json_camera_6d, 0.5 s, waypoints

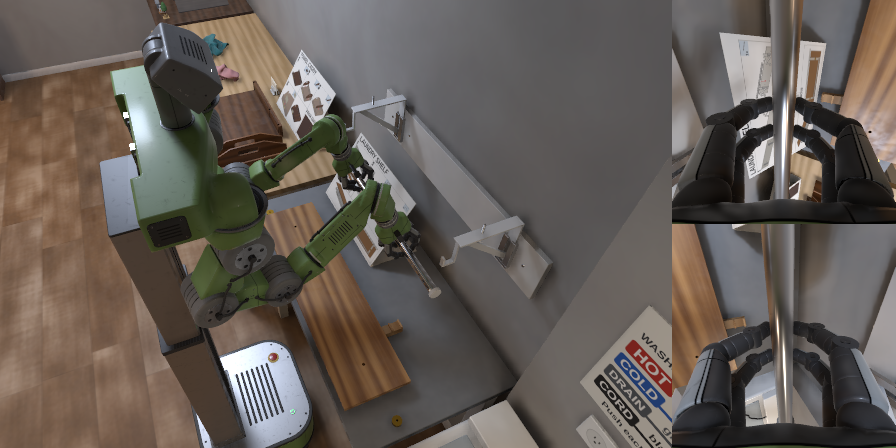R 192 61 1320, 39 49 78, 84 -54 -8, 17, tips 19 -19 145, 18 15 145, -18 15 146, -18 -18 146. L 78 -134 1498, 38 50 78, -84 54 7, 17, tips 19 16 145, 18 -17 146, -18 -17 146, -18 16 146. Base. Camera 2144, 0 -68 -74
{"right": {"position": [0.192, 0.061, 1.320], "rotation": [-0.387, -0.681, 0.621, 0.836, -0.544, -0.076], "gripper": 0.017, "thumb": [0.019, -0.019, 0.145], "index": [0.018, 0.015, 0.145], "middle": [-0.018, 0.015, 0.146], "ring": [-0.018, -0.018, 0.146]}, "left": {"position": [0.078, -0.134, 1.498], "rotation": [0.385, 0.680, -0.624, -0.839, 0.540, 0.071], "gripper": 0.017, "thumb": [0.019, 0.016, 0.145], "index": [0.018, -0.017, 0.146], "middle": [-0.018, -0.017, 0.146], "ring": [-0.018, 0.016, 0.146]}, "base": [0.000, 0.000, 0.000]}

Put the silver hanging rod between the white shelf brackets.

{"right": {"position": [0.179, -0.016, 1.229], "rotation": [-0.386, -0.681, 0.622, 0.745, -0.628, -0.226], "gripper": 0.002, "thumb": [0.019, 0.010, 0.130], "index": [0.018, -0.026, 0.118], "middle": [-0.018, -0.027, 0.118], "ring": [-0.018, 0.024, 0.120]}, "left": {"position": [0.067, -0.211, 1.408], "rotation": [0.393, 0.676, -0.623, -0.750, 0.628, 0.209], "gripper": 0.003, "thumb": [0.019, -0.014, 0.128], "index": [0.018, 0.023, 0.120], "middle": [-0.018, 0.025, 0.118], "ring": [-0.018, -0.025, 0.119]}, "base": [0.000, 0.000, 0.000]}
